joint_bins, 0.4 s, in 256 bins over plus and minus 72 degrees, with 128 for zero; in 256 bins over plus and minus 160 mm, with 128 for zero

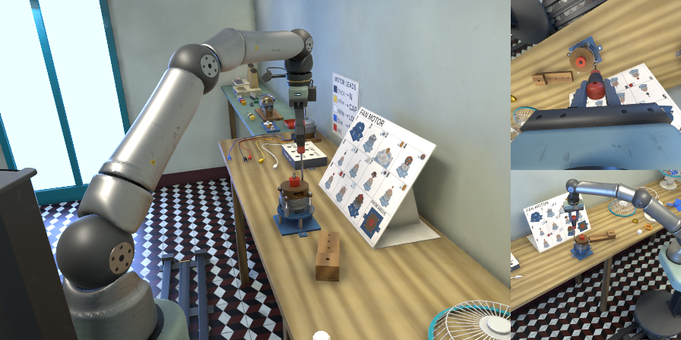R joints 13 47 -18 49 13 86 58, 658 -231 275, 0 0 -100, 100 9 0, 29. Torso joints 507. Base. Camera -439 -409 610, 89 25 -38, 25 -97 -7

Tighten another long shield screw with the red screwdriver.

124 130 118 127 136 130 182 48 128 128 128 128
